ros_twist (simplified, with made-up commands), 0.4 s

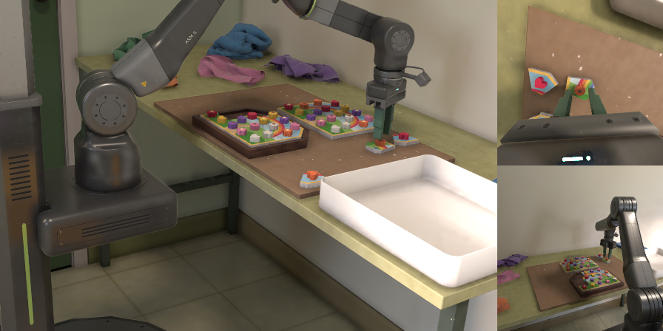R 651 -228 60, 0 0 -100, -93 -36 0, 32. Base. Camera -519 -1417 632, 52 77 -38, 84 -54 4

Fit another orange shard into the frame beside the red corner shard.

twist: {linear: {x: -0.001, y: 0.003, z: 0.000}, angular: {x: 0.01, y: 0.01, z: 0.02}}
gripper: {position: 0.032}
cmd_vel: {linear: {x: 0.000, y: 0.000}, angular: {z: 0.000}}
